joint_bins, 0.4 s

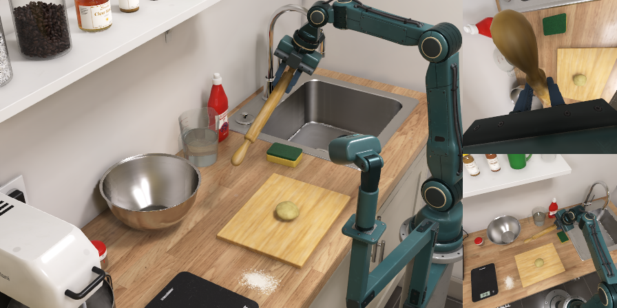R joints 11 7 89 -25 61 -88, 461 -22 305, 37 13 -92, -91 -16 -39, 29. Camera -268 1358 1097, 46 -70 -54, -85 -53 -2

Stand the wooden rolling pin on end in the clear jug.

108 147 82 221 119 42 0
